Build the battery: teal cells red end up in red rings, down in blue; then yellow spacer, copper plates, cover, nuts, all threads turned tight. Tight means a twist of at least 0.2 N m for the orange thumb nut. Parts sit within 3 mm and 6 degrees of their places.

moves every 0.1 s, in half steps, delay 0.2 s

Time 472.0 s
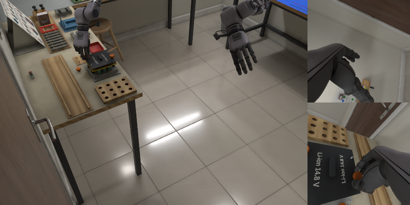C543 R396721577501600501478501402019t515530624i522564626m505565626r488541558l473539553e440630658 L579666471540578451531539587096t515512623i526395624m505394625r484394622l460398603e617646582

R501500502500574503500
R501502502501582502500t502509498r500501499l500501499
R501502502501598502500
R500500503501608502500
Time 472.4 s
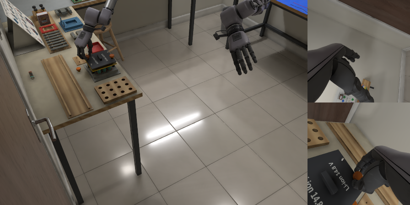C543 R396721577501600500437500422019t514530624i522564626m505565626r488542557l472540552e449636658 L579666471540578451531539587096t515512623i526395624m505394625r484394622l460398603e617646582

R500502503501614502500
R501502502501618502500
R501500502501616502500
R501500502503618500500
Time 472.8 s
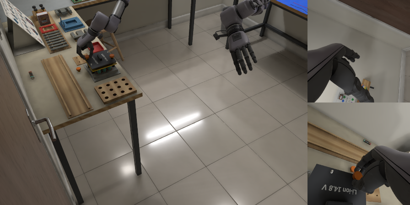C543 R396721577501600499401501489019t514530624i522564626m505564625r488543556l472541551e459644646 L579666472540578451531539587096t515512623i526395624m505394625r484394622l460398603e617646582

R501502502504616499500t505509498i499493498
R499500498503614500500t506510497m500496498
R498500497502618499500
R499498498502602499500
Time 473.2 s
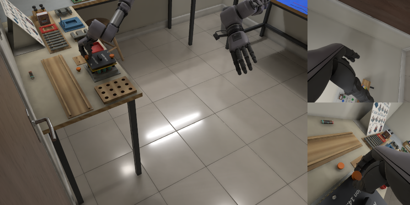C543 R396721577500600499434501576019t512529624i522564626m505561624r488543556l472541551e457648619 L579666472540578451531539587096t515512623i526395624m505394625r484394622l460398603e617646582

R499496498503576500500
R500498500503546498500
hold
R502498499500504500500
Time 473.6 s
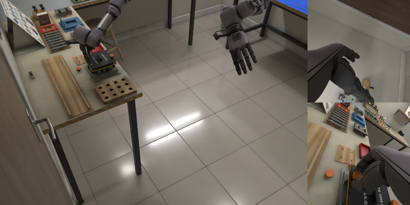C543 R395721577499600499491501600019t514529624i522563626m505563625r488543556l472541551e450645608 L579666472540578451531539587096t515512623i526395624m505394625r484394622l460398603e617646582

hold
hold
hold
hold
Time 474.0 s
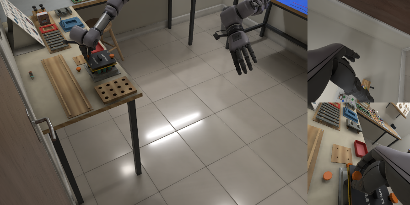C543 R396721577500600500500500600020t514529624i522564626m505563624r488543556l472541551e449644606 L579666472540578451531539587096t515512623i526395624m505394625r484394622l460398603e617646582

hold
R497498500
Rm500497499
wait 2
R499498498500498500500t503507499i500495499m500498500
R499498498500492500500t501502500i500499500m500499500
R499498498500474500500t500499500i500501500m500500499
R499498498500454500500m500501500
R500500500500450500500t500499500
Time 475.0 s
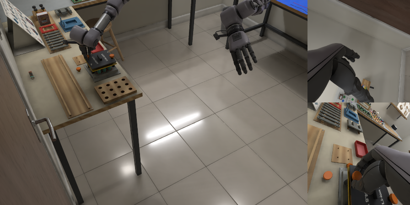C543 R396721577500600500497500600021t514529624i522564626m505563625r488543556l472541551e449644606 L579666472540578451531539587096t515512623i526395624m505394625r484394622l460398603e617646582

R500500500500452500500t500499500i500501500m500501500
R502500499500452500500t500497500i500502500m500502500
R502500499500456500500m500502500
R500500500500474500500t500499500m500502500
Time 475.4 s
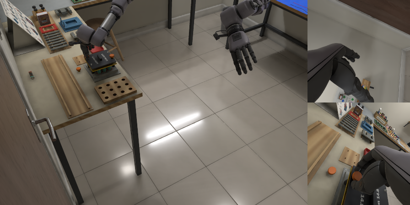C543 R396721577500600500462500593023t515527624i522565626m505565625r488543556l472541551e454647613 L579666472540578451531539587096t515512623i526395624m505394625r484394622l460398603e617646582

hold
R500500500498498501500i500501500r500498504l500498504
Rr500497506l501497505
Rr500498508l501498506
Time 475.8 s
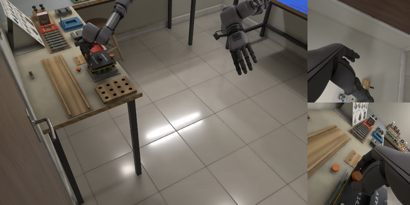C543 R396721576500600500444500583027t514525624i522567626m505567625r488543556l472541551e457648618 L579666472540578451531539587096t515512623i526395624m505394625r484394622l460398603e617646582

Rl500499505
Rm500501500r500500504
hold
R500502500l500500501
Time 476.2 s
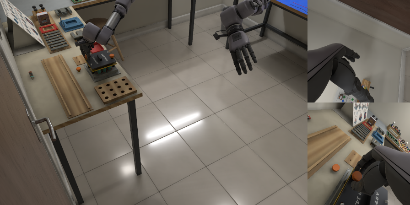C543 R396721577500600500444500583028t514526624i522568626m505567625r489540564l473538558e457648618 L579666472540578451531539587096t515512623i526395624m505394625r484394622l460398603e617646582

Rr500500501
hold
hold
R498500501500502500500t501504500i499494499m500497500
R496500501t501505500i499493499m500496500
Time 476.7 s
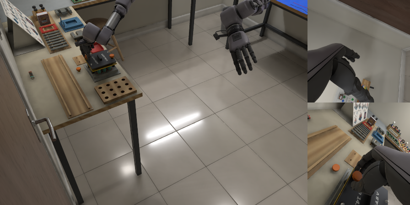C543 R396721577500600500444500583028t514526624i522568626m505568625r489540566l473538559e457648618 L579666472540578451531539587096t515512623i526395624m505394625r484394622l460398603e617646582

Rt500505500m500496500
Rt500499500i500500499m500496500
R500498500i500501500m500496500
R500498500500502500500t501502499i500499500m500501500
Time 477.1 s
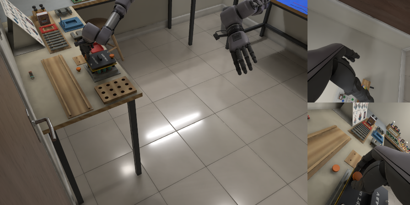C543 R395721577500600500444500583022t514528625i522564625m505564625r489540566l473538559e457648618 L579666472540578451531539587096t515512623i526395624m505394625r484394622l460398603e617646582

R500500500500510500500t502516496i499493499m500495498r500500499l500500499
R500500500500518500500t503527491i499487496m500489495r500500497l500500497
R500500500500526500500t503528490i499486495m500487494
R501500502500534500500r500500497
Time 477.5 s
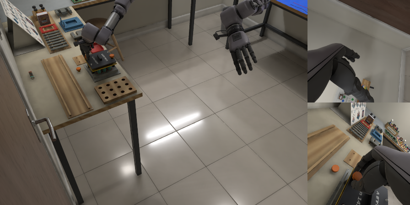C543 R395721577500600500450500587019t514529624i522563625m505563625r489540565l473538558e456648616 L579666472540578451531539587096t515512623i526395624m505394625r484394622l460398603e617646582

R504500502502538499500r500500497l500500498
R504500502502542499500l500500498
R504500502500542500500t507529489i499485495m500486494r500500497l500500498
R504500502500542500500t508533486i499484494m500484493r500500497l500501498
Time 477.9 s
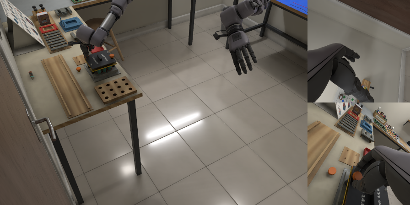C543 R395721577500600500476500597018t511530624i522562625m505563625r489540561l473538555e452646610 L579666471540578451531539587096t515512623i526395624m505394625r484394622l460398603e617646582

R506500501502538499500t510536484i499482493m500482492l500501498
R506500501500534497500r500501498l500501498
R506500501499528498500t511536484r500501498l500501498
R504500499500524500500
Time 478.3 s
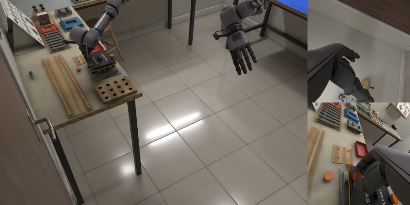C543 R395721577499600500501500600017t510531624i522561625m505563625r489540558l473539553e449644606 L579666472540578451531539587096t515512623i526395624m505394625r484394622l460398603e617646582

hold
R504500499499506498500t512536483r500502499l500501499
hold
hold
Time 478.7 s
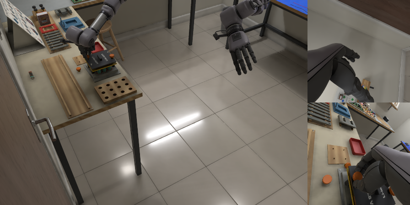C543 R395721577499600500515500599017t510530624i522561625m505563625r488541556l472540551e446643604 L579666472540578451531539587096t515512623i526395624m505394625r484394622l460398603e617646582

Rt510528489i499487495m500487494
Rt503510498i500495499m500495499
Rt500499500i500501500m500501500r500499500
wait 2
Rt500500499i500500499m500501500
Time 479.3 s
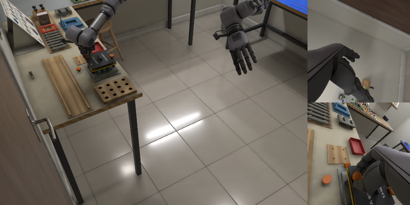C543 R395721577499600500515500599019t510529624i522562625m505563626r488543556l472540551e446643604 L579666472540578451531539587096t515512623i526395624m505394625r484394622l460398603e617646582

Rt500498500i500502500m500503500
Rt502493500i501507500m500507500r500499503l500499503
R502500499t503494500i501508500r500499505l501498505
Rt503496500m500503500r500499505l501498506
R500498500t503500500i500501500r500499506l500499505
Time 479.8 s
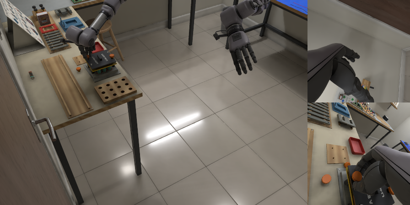C543 R396721577500600500515500599030t511524624i522568625m505569625r488541557l472540552e446643604 L579666472540578451531539587096t515512623i526395624m505394625r484394622l460398603e617646582

R500488500r500499505
R500476500r500500504l500500502
R498470501
R498470501502496499500
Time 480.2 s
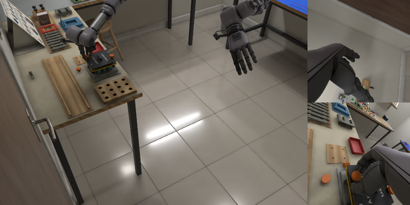C543 R396719577500600500516500599034t515523624i523571625m505570625r489540565l473538558e446643606 L579666472540578451531539587096t515512623i526395624m505394625r484394622l460398603e617646582

R496484501502484499500
R489494498500470500500
R483500498500452500500
R478500497500436500500
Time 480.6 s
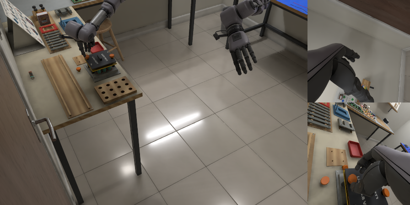C543 R395714577500600500507500600033t515523624i523571625m505570625r489540566l473538559e447644608 L579666472540578451531539587096t515512623i526395624m505394625r484394622l460398603e617646582

R475502496500428500500
R473500497500426500500
R473500497498424501500
R473500497498424501500
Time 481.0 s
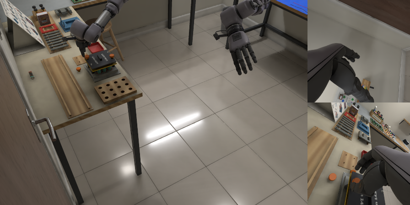C543 R390714576501600500460500592033t515523624i523571625m505570625r489540566l473538559e451646615 L579666472540578451531539587096t515512623i526395624m505394625r484394622l460398603e617646582

R473500497498426501500
R472500496498426501500
R475504496498426501500
R480506497498426501500
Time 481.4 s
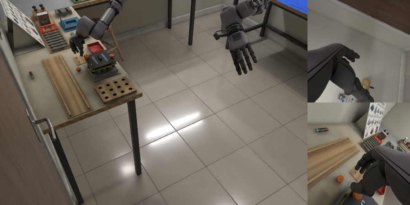C543 R385714575500600500421500561033t515523624i523571625m505570625r489540566l473538559e451646625 L579666472540578451531539587096t515512623i526395624m505394625r484394622l460398603e617646582

R487512500498426501500
R493520500500426500500
R497526500499426498500
R500528500497424500500
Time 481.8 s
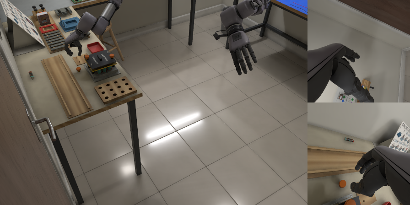C543 R381716575500600501400500510033t515523624i523571625m505570625r489540566l473538559e449644638 L579666472540578451531539587096t515512623i526395624m505394625r484394622l460398603e617646582

R500526503497424500500
R500526503499428498500
R499524498499432498500
R499522498497434500500
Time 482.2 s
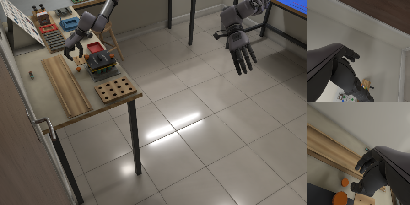C543 R380722575500600501411500454033t515523624i523571625m505570625r489540566l473538559e446640646 L579666472540578451531539587096t515512623i526395624m505394625r484394622l460398603e617646582

R498522501498440501500
R497520502500444500500
R500518500502446499500
R500514500500456500500
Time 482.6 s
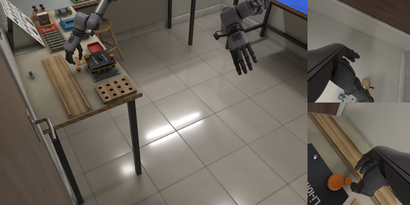C543 R380727575500600500443500418033t515523624i523571625m505570625r489540566l473538559e441637646 L579666472540578451531539587096t515512623i526395624m505394625r484394622l460398603e617646582

R502510499500468500500
R502506499499482498500
hold
hold
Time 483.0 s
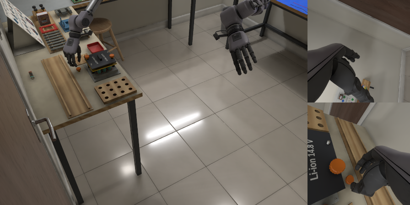C543 R380730575499600500474500403033t515523624i523571625m505570625r489540566l473538559e434634642 L579666472540578451531539587096t515512623i526395624m505394625r484394622l460398603e617646582

hold
R502510499
R502522499
R504532499
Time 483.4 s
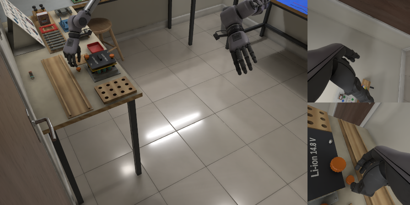C543 R380730575500600500475500403033t515523624i523571625m505570625r489540566l473538559e433634642 L579666472540578451531539587096t515512623i526395624m505394625r484394622l460398603e617646582

R503534500
R502530499
R500524500
R500514500
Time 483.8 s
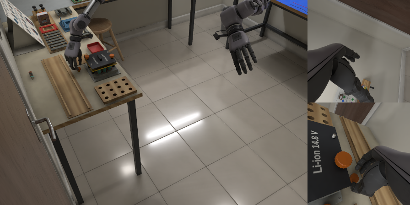C543 R381737575500600499475499403033t515523624i523571625m505570625r489540566l473538559e435636634 L579666472540578451531539587096t515512623i526395624m505394625r484394622l460398603e617646582

hold
hold
hold
Rt500502500i500498500m500497500
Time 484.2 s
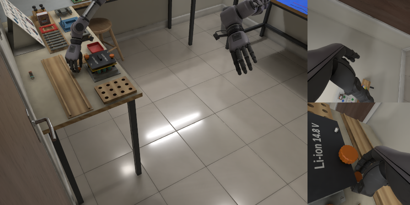C543 R381740574500600500475500403033t515523624i523571625m505570625r489540566l473538559e434637632 L579666472540578451531539587096t515512623i526395624m505394625r484394622l460398603e617646582

Rt500504500i500496500m500495500
Rm500495500
Rt500503500i500496500m500495500
Rt500503500i500496500m500495500
Ri500496500m500495500
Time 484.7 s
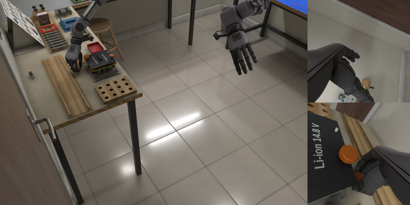C543 R381740575500600500475500403025t515526624i522567625m505566625r489540566l473538559e435637632 L579666472540578451531539587096t515512623i526395624m505394625r484394622l460398603e617646582

Rt500498500i500496500m500500499
Ri500496500m500501499
Ri500496500m500501500
Rt500504500i500499500m500498500
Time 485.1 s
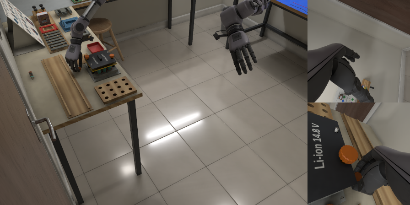C543 R381740575500600500475500403023t515525624i522562625m505563625r489540566l473538559e435637632 L579666472540578451531539587096t515512623i526395624m505394625r484394622l460398603e617646582

Rt501509499i500498499m500496499r500500498l500500499
Rt501510498r500500497l500500497
R500494500i500497499m500496499
R500482500t501509497i500495498m500495498r500500497
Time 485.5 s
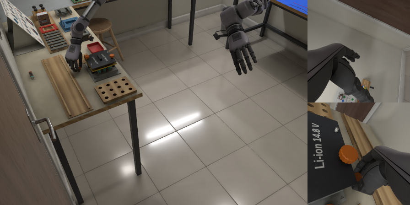C543 R381740575500600500475500403020t515527624i522562625m505563625r489540564l473538558e435637632 L579666472540578451531539587096t515512623i526395624m505394625r484394622l460398603e617646582

R500468500t501511497i500494498m500494497r500500497l500500498
R498456501l500500498
R498448501500492500500t501512498i500494499m500493498r500500497l500500498
R500446500500478500500t501512497l500501498
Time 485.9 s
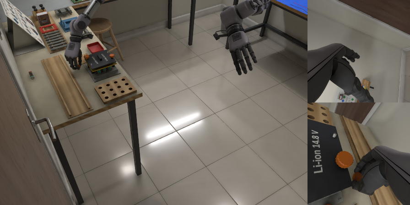C543 R381735575500600500475500403019t515528624i522561625m505562625r489540561l473538555e435636636 L579666472540578451531539587096t515512623i526395624m505394625r484394622l460398603e617646582

R502442499500460500500t501513497i499493498r500501497l500501498
R502434499500442500500t501515496i499492497m500492497l500501498
R503432500502430499500t501517495m500491496r500501498l500501498
R508436504500424497500i499492497r500501499
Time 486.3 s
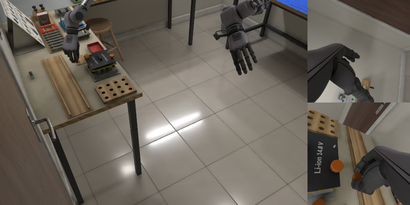C543 R381721575499600500503500400019t515528624i522561625m505562625r488541557l473539552e426627645 L579666472540578451531539587096t515512623i526395624m505394625r484394622l460398603e617646582

R524450509499422498500r500501499l500501499
R543472518499424498500r500501499
R559488526500424497500
R563496528500424497500
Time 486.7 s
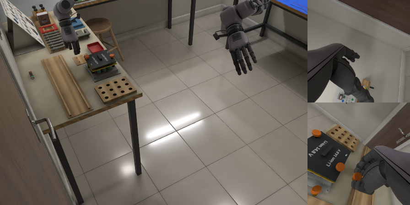C543 R386710577499600500557501418018t515528624i522561625m505562625r488542556l472540551e419620644 L579666472540578451531539587096t515512623i526395624m505394625r484394622l460398603e617646582

R566500528502424499500
R569502529502424499500
R566506528502424499500
R563508528500424497500
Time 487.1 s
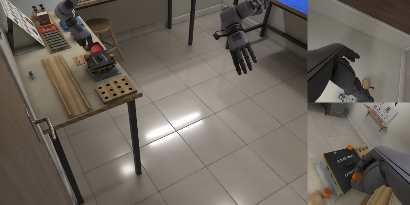C543 R399710582499600500589501455018t515528624i522561625m505562625r488543556l472540551e421622644 L579666472540578451531539587096t515512623i526395624m505394625r484394622l460398603e617646582

R559512526500422497500
R555516524502424499500
R553520521500424500500
R546520518500430500500
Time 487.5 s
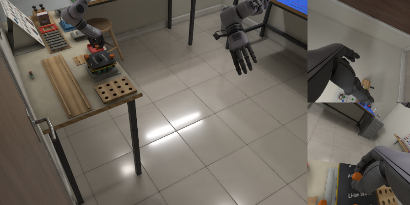C543 R412712589500600500599500511018t515528624i522561625m505562625r488543556l472540551e427629643 L579666472540578451531539587096t515512623i526395624m505394625r484394622l460398603e617646582

R538518514502440499500
R526514508502458499500
R515508504502478499500
hold
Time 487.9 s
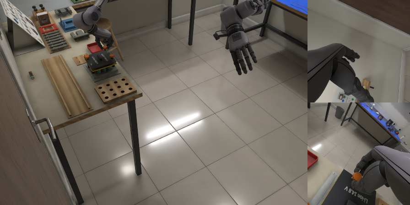C543 R421716592500600500583500555018t515528624i522561625m505562625r488543556l472540551e440639639 L579666472540578451531539587096t515512623i526395624m505394625r484394622l460398603e617646582

R501502502501498502500
R500502500
hold
hold
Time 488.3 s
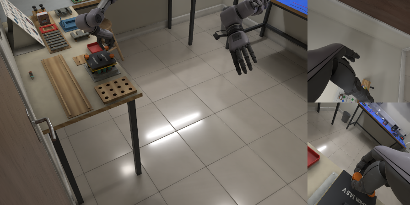C543 R422716593500600500580500560018t515528624i522561625m505562625r488543556l472540551e444641638 L579666472540578451531539587096t515512623i526395624m505394625r484394622l460398603e617646582

R503504500
R506510501
R504512502
R501512502
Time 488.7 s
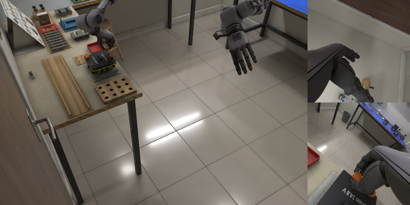C543 R422717593500600500580500560018t515528624i522561625m505562625r488543556l472540551e444641638 L579666472540578451531539587096t515512623i526395624m505394625r484394622l460398603e617646582

R500510500
R500510500
hold
hold
